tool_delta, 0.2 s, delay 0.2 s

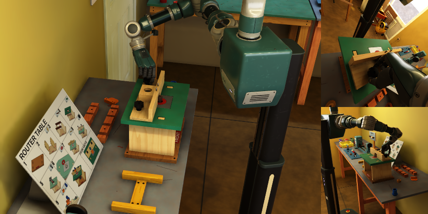R -23 936 1659, 0 100 1, 54 1 -84, 18, tips 15 25 124, 15 72 125, 6 45 62, -10 43 56, -22 42 51. Base. Camera 1172, 2 55 84, 100 -3 0

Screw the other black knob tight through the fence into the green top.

R499500500499500562485t505541481i507456479m500499501r500500500l500500500 B500500500
